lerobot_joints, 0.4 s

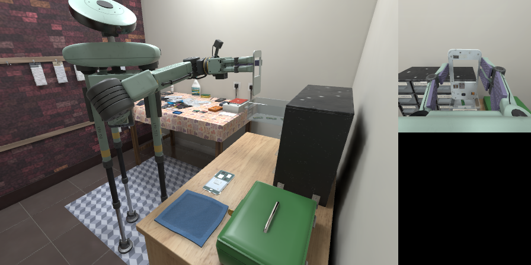R joints -5 111 -64 126 -153 92 83, 484 492 405, 71 70 8, 70 -71 0, 66. Torso joints 565. Camera 1114 205 451, -91 15 -39, 17 98 -1
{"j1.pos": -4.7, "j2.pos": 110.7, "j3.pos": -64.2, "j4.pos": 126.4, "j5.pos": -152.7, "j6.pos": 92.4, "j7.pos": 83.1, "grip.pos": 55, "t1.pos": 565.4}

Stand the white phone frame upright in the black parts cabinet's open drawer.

{"j1.pos": -4.6, "j2.pos": 108.3, "j3.pos": -69.4, "j4.pos": 130.3, "j5.pos": -157.5, "j6.pos": 93.8, "j7.pos": 86.2, "grip.pos": 52, "t1.pos": 565.4}
